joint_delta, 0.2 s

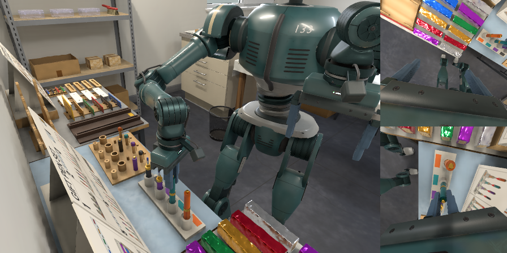R joints 57 23 -63 91 -121 101 140, 475 -95 903, 0 0 -100, 99 13 0, 15. L joints 107 54 -91 121 -75 96 -112, 371 200 1101, 0 0 -100, 0 -100 0, 110. Torso joints 439. Base. Camera 837 224 1355, -70 -51 -51, -60 80 2

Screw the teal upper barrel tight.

R483492523502480512657485 L500501500500500500499500 B500500500
